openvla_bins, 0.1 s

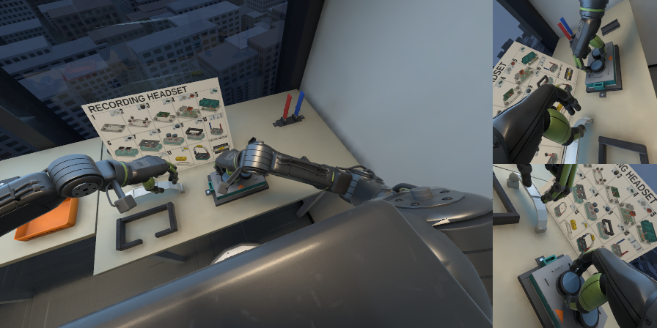R -63 41 620, -1 53 85, -75 -57 34, 43, tips 12 17 124, 25 75 125, 6 74 125, -10 42 56, -22 42 51. L -242 62 538, 0 53 85, -60 68 -42, 26, tips 15 -26 124, 24 -68 125, 6 -67 125, -10 -40 66, -21 -39 60. Base. Head -20 58. Camera 622, 0 -53 -85

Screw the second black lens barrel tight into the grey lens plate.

128 128 128 128 128 128 130 128 126 128 128 130 128 128 130 128 128 128 128 128 128 128 116 133 126 128 116 109 70 128 128 128 128 128 128 128 128 128 128 128 128 128 128 128 128 128 128 128 128
